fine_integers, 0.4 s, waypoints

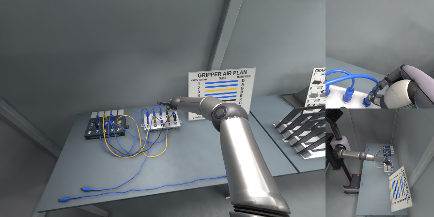R 697 -101 87, 14 32 -94, 93 -37 1, 0, tips 14 31 104, 14 46 105, 5 37 56, -8 35 50. Base. Camera 129 -10 683, 69 -7 -72, -11 -99 0
69666,-10061,8657,-24134,-16318,-4405,0,1412,3131,10422,1380,4632,10491,535,3714,5623,-836,3522,4967,0,0,0

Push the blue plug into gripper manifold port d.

69497,-10031,6937,-24146,-16302,-4254,0,1291,3821,10226,1464,4041,10296,534,3766,5518,-834,3568,4869,-15,-14,-2
